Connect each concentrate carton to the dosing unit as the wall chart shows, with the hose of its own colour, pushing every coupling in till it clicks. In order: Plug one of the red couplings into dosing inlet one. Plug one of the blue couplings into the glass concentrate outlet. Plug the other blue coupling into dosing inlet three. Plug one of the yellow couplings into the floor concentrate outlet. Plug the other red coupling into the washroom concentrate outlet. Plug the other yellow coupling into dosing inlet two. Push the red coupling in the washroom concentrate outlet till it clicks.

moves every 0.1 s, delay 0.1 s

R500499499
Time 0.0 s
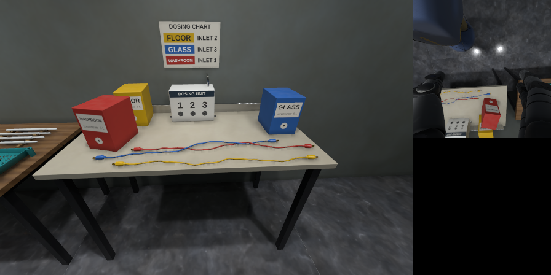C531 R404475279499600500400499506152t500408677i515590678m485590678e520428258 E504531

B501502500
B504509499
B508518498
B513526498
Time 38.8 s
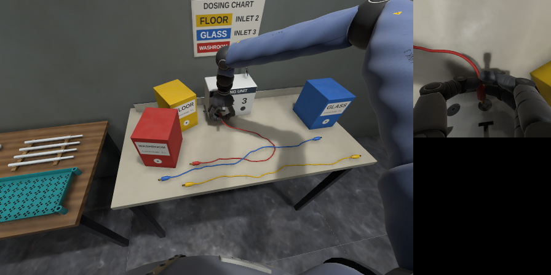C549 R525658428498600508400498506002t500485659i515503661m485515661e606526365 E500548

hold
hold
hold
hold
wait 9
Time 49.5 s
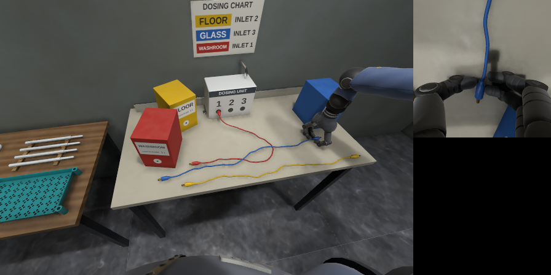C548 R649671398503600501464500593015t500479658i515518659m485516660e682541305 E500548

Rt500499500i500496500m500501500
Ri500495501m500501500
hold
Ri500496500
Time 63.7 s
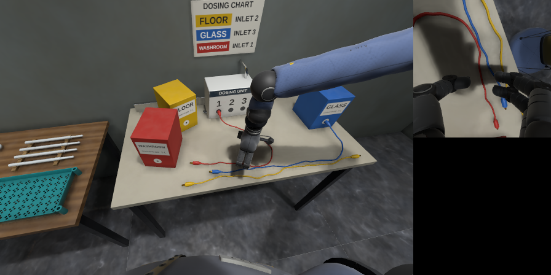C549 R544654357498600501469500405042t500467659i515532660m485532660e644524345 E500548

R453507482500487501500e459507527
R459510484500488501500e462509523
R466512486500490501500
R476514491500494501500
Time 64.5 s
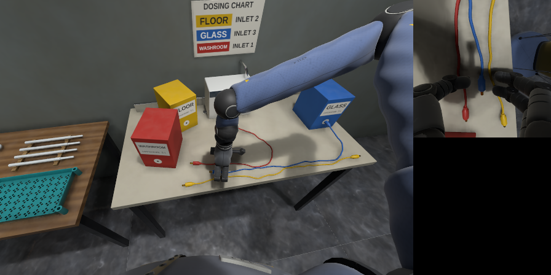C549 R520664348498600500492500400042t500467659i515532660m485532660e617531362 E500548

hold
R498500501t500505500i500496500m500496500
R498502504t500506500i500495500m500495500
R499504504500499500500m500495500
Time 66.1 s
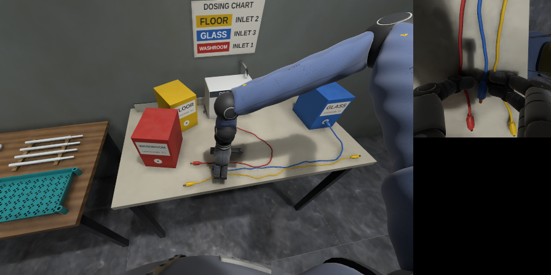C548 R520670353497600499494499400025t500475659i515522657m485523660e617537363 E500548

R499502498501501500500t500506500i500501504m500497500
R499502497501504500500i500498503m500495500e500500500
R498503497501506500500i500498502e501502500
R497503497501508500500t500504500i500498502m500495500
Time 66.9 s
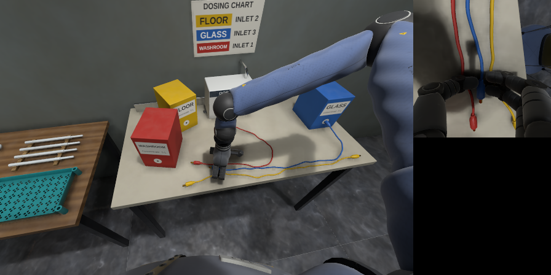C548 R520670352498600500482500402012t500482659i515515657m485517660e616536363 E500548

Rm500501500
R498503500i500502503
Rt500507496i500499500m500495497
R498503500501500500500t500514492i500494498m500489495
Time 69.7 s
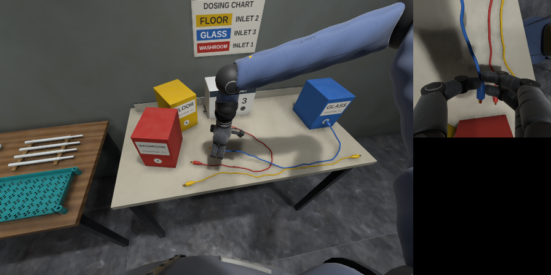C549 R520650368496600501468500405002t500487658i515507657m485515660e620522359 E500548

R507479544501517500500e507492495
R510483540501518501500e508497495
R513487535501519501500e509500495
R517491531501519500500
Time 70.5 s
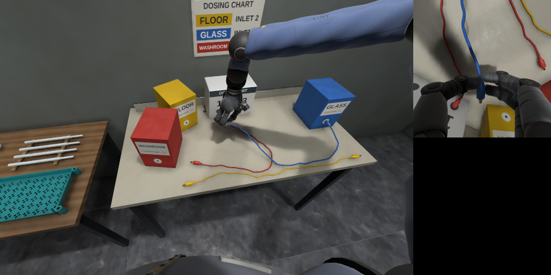C549 R534640402496600504421499439002t500487658i515507657m485515660e630521353 E500548

R537507524501519500500t500517489i500492496m500482491e517509492
R539510526502518499500e517509492
R540512528502517499500e516512493
R536517529501514500500e510516497
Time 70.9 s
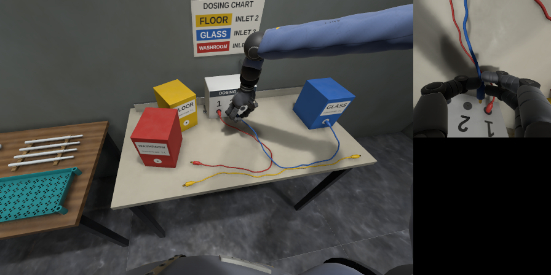C549 R549643412497600506408500460002t500487659i515507657m485515660e636524350 E500548

R529521530501512500500
R518522528501508499500
R509520525501504499500
R502517519502502499500
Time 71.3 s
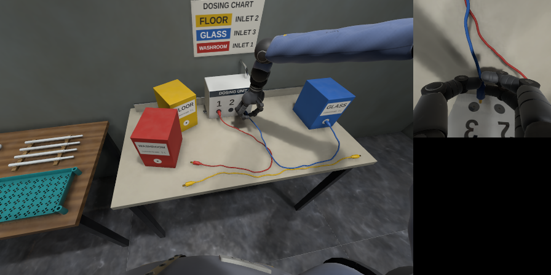C549 R562652426498600507403499478002t500487659i515507657m485515660e637530350 E500548

R499512514
R498506506501500500500
hold
R499498499
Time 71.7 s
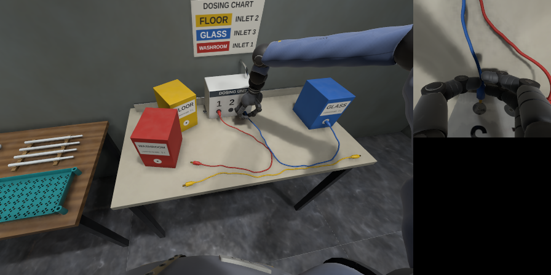C549 R563658432498600507402500480002t500487659i515507657m485515660e634535353 E500548

hold
hold
hold
hold
hold
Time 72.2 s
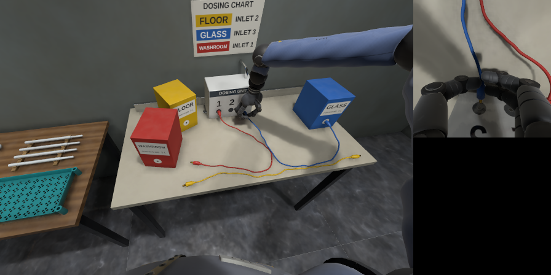C549 R563658432498600508402500479002t500487659i515507657m485515660e634535353 E500548

hold
hold
hold
hold
hold
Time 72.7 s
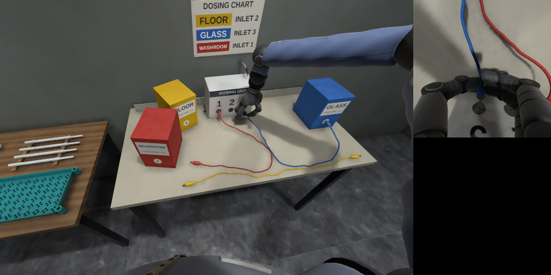C549 R563658432498600508402500479002t500487659i515507658m485515660e634535353 E500548

hold
hold
hold
R499499499
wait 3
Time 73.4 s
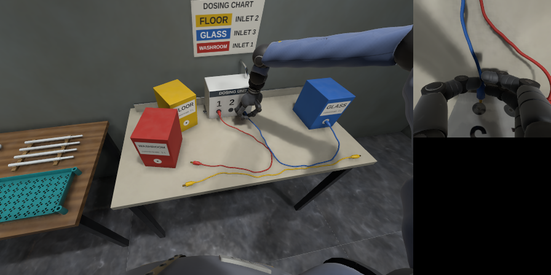C549 R563658432498600508402500479002t500487659i515507658m485515660e634535353 E500548

hold
hold
hold
hold
hold
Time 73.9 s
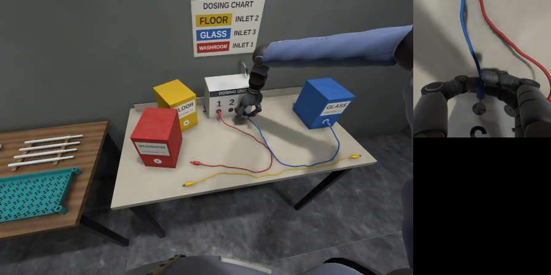C549 R563658432498600508402500479002t500487659i515507658m485515660e634535353 E500548

hold
hold
hold
hold
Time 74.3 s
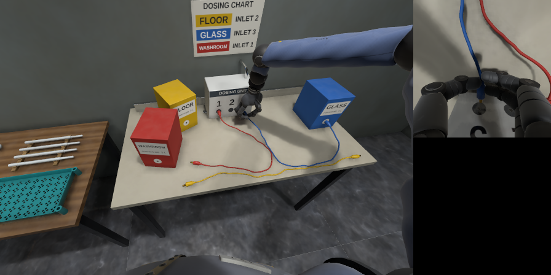C549 R563658432498600508402500479002t500487659i515507657m485515660e634535353 E500548

hold
hold
R498497501499502499500
R497497504498503499500
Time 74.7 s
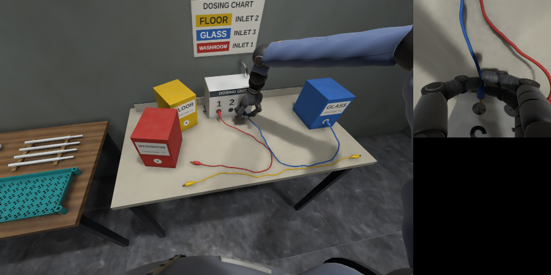C549 R563658432498600508402500479001t500487659i515507657m485515660e634535353 E500548

R497497505497503499500
R498497504497503499500
R498497504
R498498505
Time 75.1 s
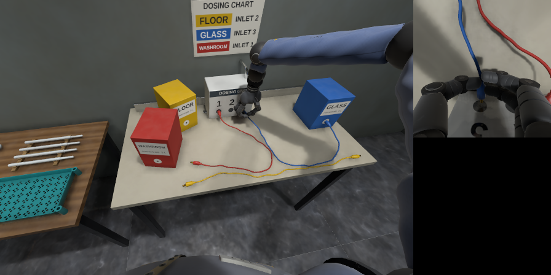C549 R562658434500600504401500484001t500487659i515507657m485515660e630535355 E500548

R499499505e494499503
R498499505
R497498508
R496497512
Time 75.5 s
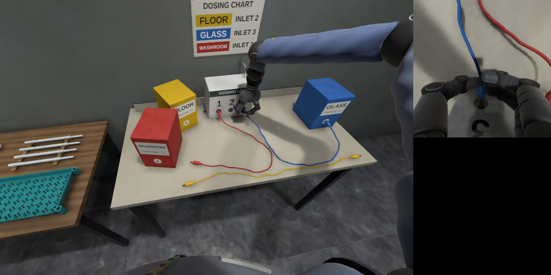C549 R562658437500600503401500484001t500487659i515507657m485515660e628534357 E500548

R495497516
R494498519
R493498519
R493498517
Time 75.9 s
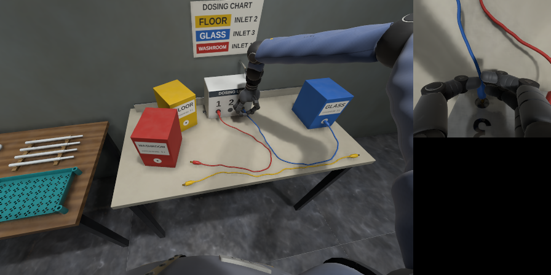C548 R562658439500600503401501484002t500486659i515506657m485515660e625535360 E500548

R493497513
R494497510
R493497510
R493496510
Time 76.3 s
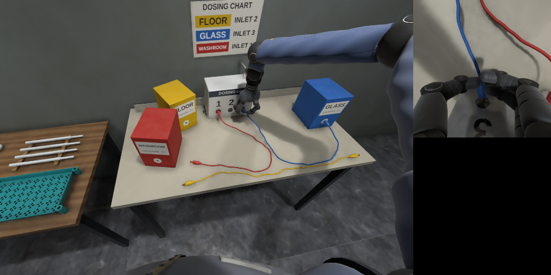C548 R562658439500600504401501485002t500486659i515506657m485515660e626535359 E500548

hold
hold
R494497507
R495497503
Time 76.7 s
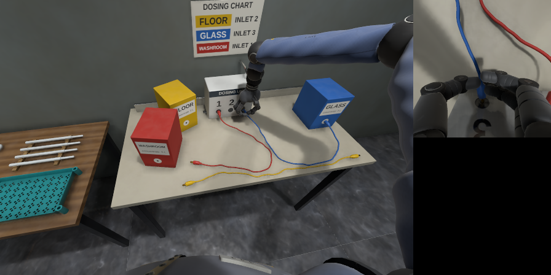C548 R562658439500600504401501485002t500486659i515506657m485515660e627535359 E500548

R496497499
R497497497
R498496497
hold
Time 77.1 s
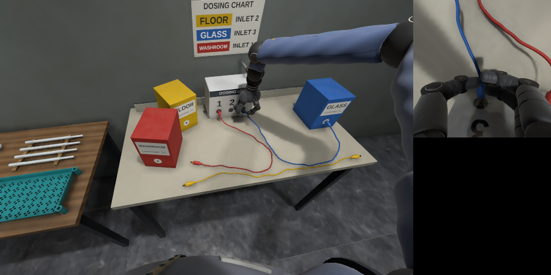C549 R562658436500600504401500485001t500486659i515506657m485514660e628534356 E500548

R499497498t500518487i500493495m500482491
hold
hold
hold
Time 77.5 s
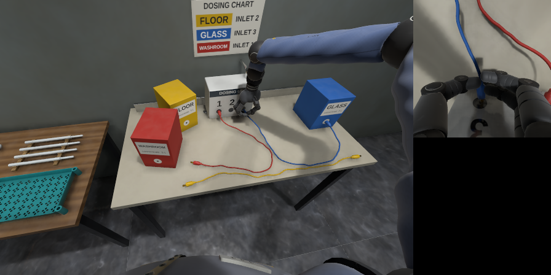C549 R562657436500600504401500484001t500486659i515506657m485514660e628534356 E500548

R500499499
R500499498
hold
hold
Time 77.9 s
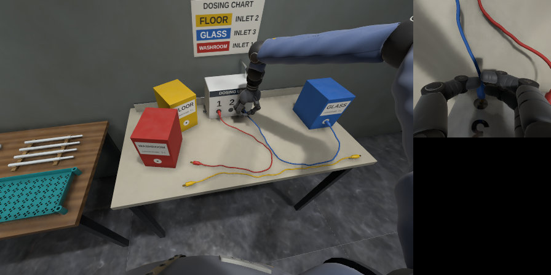C549 R562658436500600504401500484001t500487659i515506657m485514660e629534356 E500548

hold
R499498499501502500500
R499498499501504500500
R498498499501505500500
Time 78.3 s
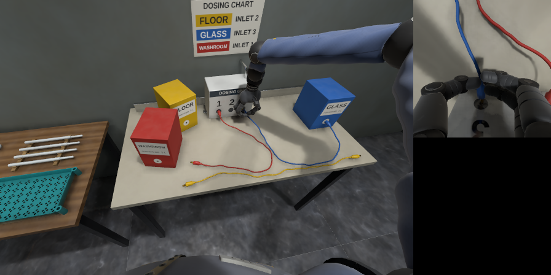C549 R562658436500600504401500486001t500487659i515506657m485514660e629534356 E500548

R498498499501506501500
R498498498501505501500
R498499498501504500500
R498499499
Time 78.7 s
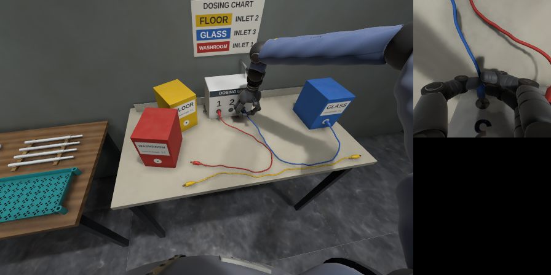C549 R561658436499600506400500495001t500487659i515506657m485514660e630536355 E500548

R498498500
R498498502
R498498504
R498498507
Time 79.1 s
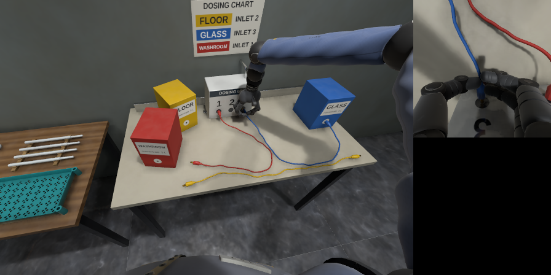C549 R561658437499600506400500495001t500487659i515506657m485514660e629536356 E500548

R497498510e489501506
R496498512e487500507
R496498511
R497498510
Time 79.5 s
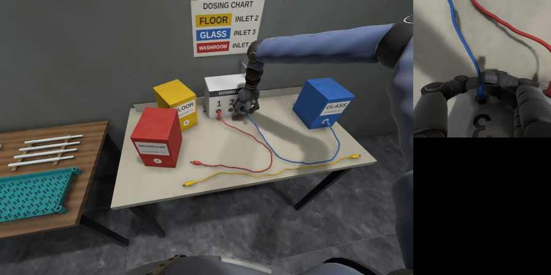C548 R560658440500600506400500495001t500486659i515506657m485514660e627536358 E500548

hold
R499498502
R499498498
R499498498
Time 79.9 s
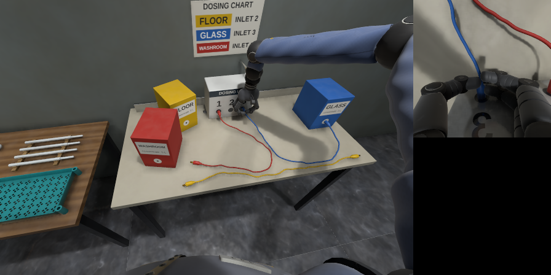C549 R560658441499600506400500495001t500486659i515506657m485514660e627536358 E500548

hold
hold
Rt500515490i500496497m500485493
R499498499t500502496i500507501m500498497
Rt500487500i500520503m500512500
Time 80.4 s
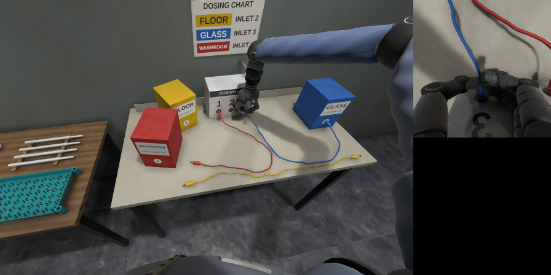C549 R560658440499600506400500495001t500486659i515506657m485514660e627535357 E500548

Rt500480501i500520502m500513499
Rt500479502i500520502m500517500
Rt500489502m500511500
Rm500506501
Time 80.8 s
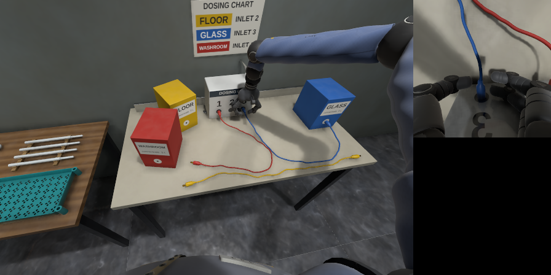C549 R561658440499600506400500495042t500466660i515530660m485530660e627535357 E500548

Rt500501500i500502500m500501500
R499498499t500502498
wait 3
R499498499
hold
R499495497
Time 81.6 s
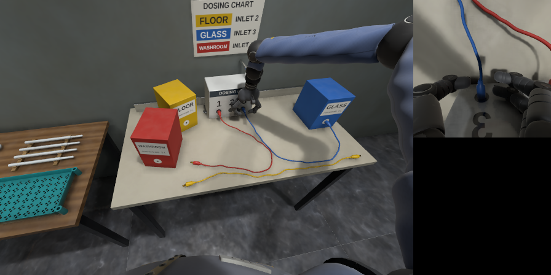C549 R560657440499600506400500495042t500467659i515532660m485532660e627535357 E500548

R499489494
R498484489500498500500
R495480483500496500500
R490479475500493500500
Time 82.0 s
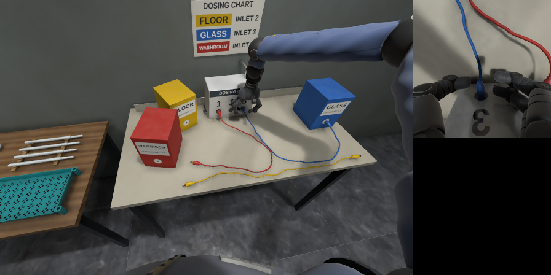C549 R560653437499600506400500493042t500467659i515532660m485532660e630532355 E500548

R485482468499490500500
R480487464499486500500e503489496
R477492463499484500500
R475497462499483500500
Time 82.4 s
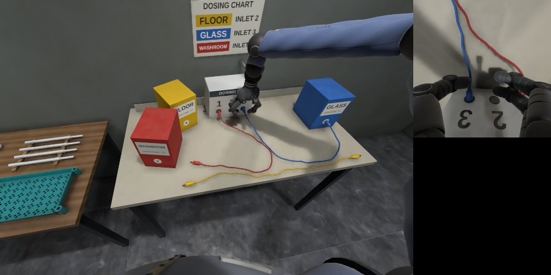C549 R553646423498600506403500476042t500467659i515532660m485532660e633527353 E500548

R474500463499482500500
R474502464499482500500
R475503464499482500500e492499504
R475502464499482500500e492497504
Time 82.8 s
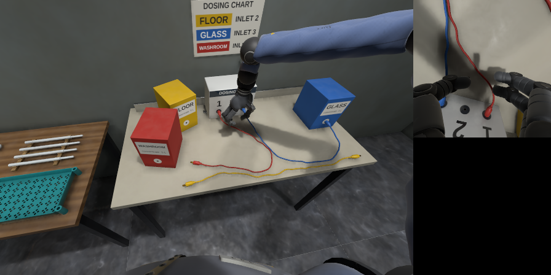C549 R543647409498600506411500454042t500467659i515532660m485532660e632526353 E500548

R474502464499483500500e491500505
R474503464499483500500e489501506
R475503465499482500500
R475502465499482500500
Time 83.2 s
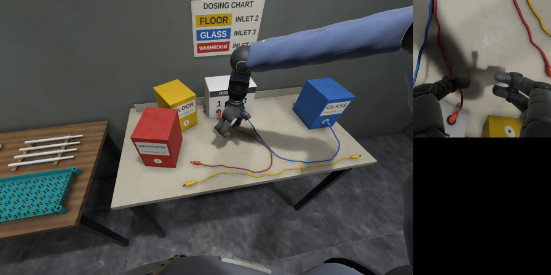C549 R531649392497600504429501429042t500467659i515532660m485532660e627524356 E500548

R474503464499483500500
R474503465499483500500
R475503465499482500500e483500508
R475503465499482500500e480500509
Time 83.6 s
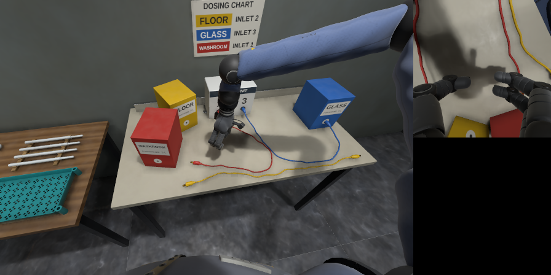C549 R520651377497600502451501413042t500467659i515532660m485532660e619524359 E500548

R475503465499483500500e479501509
R474503465499483500500
R474503465500482500500
R475503464500482500500
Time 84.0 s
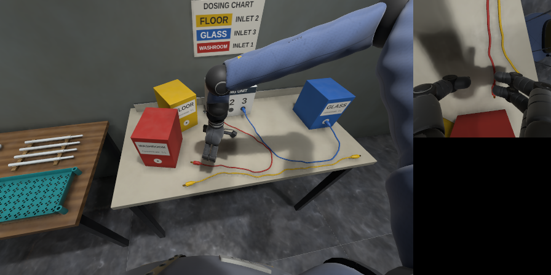C549 R510652362497600501476500403042t500467659i515532660m485532660e608524364 E500548

R475504464499483500500
R474505465499483500500e469503510
R475507465500483500500
R477509468500484500500
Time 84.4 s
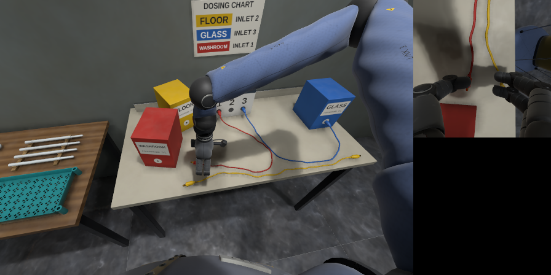C549 R499655346497600500503500400042t500467659i515532660m485532660e593525369 E500548

R480512472499486500500
R484514479500489500500
R490516486500493500500
R494513492
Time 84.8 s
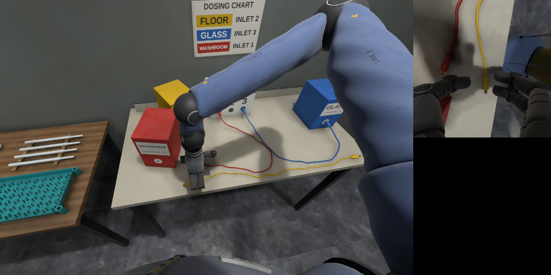C549 R491661336498600500522500402042t500467659i515532660m485532660e582531372 E500548

R498506496500499500500
R499501498
R499499499
hold
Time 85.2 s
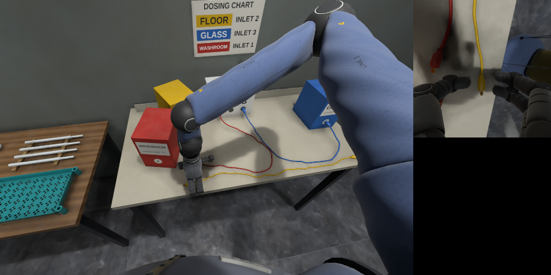C549 R490664335498600500524500403042t500467659i515532660m485532660e581533372 E500548

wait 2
R499499500
R498500500
hold
R499499499
hold
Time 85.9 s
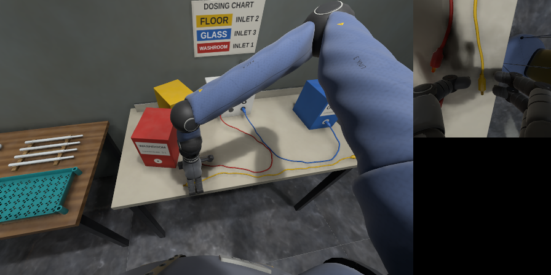C549 R490664335498600500524500403042t500467659i515532660m485532660e581533372 E500548

R500500499t500505500i500496500m500496500
R500505499i500495500m500495500
R500510499500499500500t500505500e503507501
R500511499t500503500i500495500m500495500e503508501
R500509499500499500500t500502500i500495500m500495500e504507501
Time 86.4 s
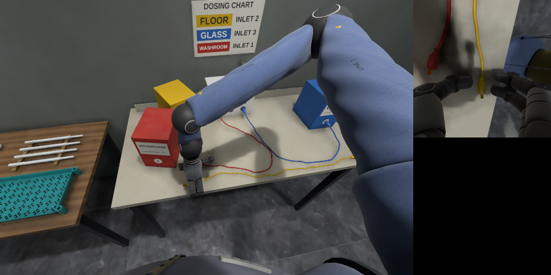C549 R491667335498600499524500403032t500472659i515527660m485527660e581535372 E500548

R499507499t500502500i500495500m500495500
R499505499t500503500i500495500m500495500
R499503499t500503500i500495500m500495500
Rt500503500i500495500m500495500
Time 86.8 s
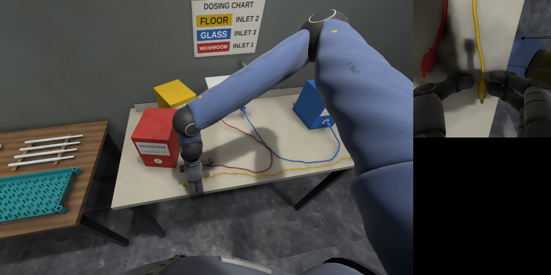C549 R491670335498600499525500403024t500475658i515521660m485521660e580537373 E500548

Rt500503500i500496500m500495500
Rt500504500i500496500m500495500
Ri500496501m500495501
Rt500504501i500496501m500495500
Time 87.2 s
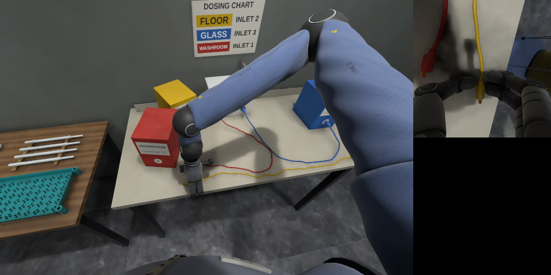C549 R491671335498600499525500403014t500479658i515516659m485515660e580537373 E500548

Rt500500501i500496501m500499500
Rt500499501i500496501m500501500
Rt500498500i500495500
hold
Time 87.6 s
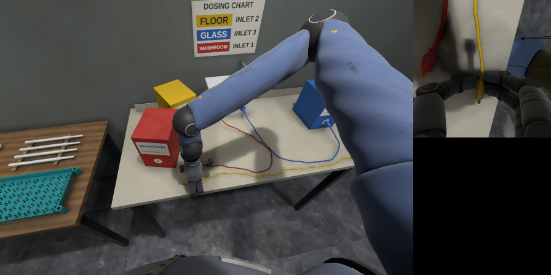C548 R491670335498600499525500403011t500480658i515512660m485515660e580537373 E500548

Ri500496501
Ri500496501
Ri500496501
Ri500496501
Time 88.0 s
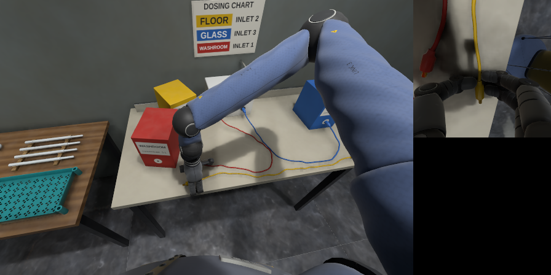C548 R491670335498600499525500403010t500478658i515507660m485515660e580537373 E500548

Rt500504499i500499499m500498499
Rt500511495i500494496m500492496
R499500500t500518491i500490493m500487493
R500493500t500518491i500488493m500486493
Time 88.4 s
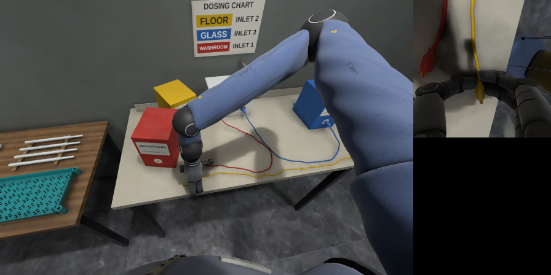C549 R491671335498600499525500403004t500482657i515505658m485514659e580537373 E500548

R500484501500501500500t500515492i500489494
R500475504499503500500t500511495i500492496m500489495
R501469508497505499500t500507497i500494498m500491497
R503466515495509498500t500508496i500493497m500490496
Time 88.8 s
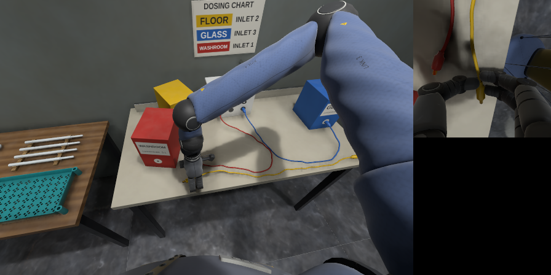C549 R491661337498600497521498402003t500484657i515504659m485514660e584531371 E500548

R504466522493512498500t500511495i500491496m500488495e523478492
R505469526492514498500t500513493i500490494m500487493e524483492
R505474526492515498500t500515492i500488493m500485492e523489493
R504479524492516499500t500513493i500490494m500487493e521494493
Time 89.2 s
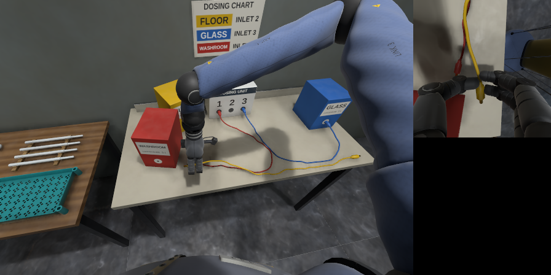C549 R494649346499599488503488401002t500484658i515504660m485514661e591524369 E500548

R504481524492516499500t500511494i500491495m500488494e520498494
R504483523491516500500t500513493i500490494m500487493
R503486522491516500500
R504490521492516501500t500509495i500493496m500490495
